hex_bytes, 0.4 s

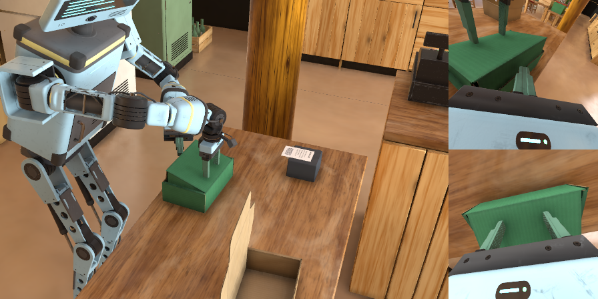R -9 1043 1545, 0 100 1, -38 1 -93, 79. L -126 1044 1642, 13 32 -94, -99 -4 -15, 0. Base. Camera 1148, 2 53 85, 100 -4 0

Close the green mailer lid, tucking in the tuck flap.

7607F98758007FF81D4698DF6055048D070F951DD1800800800
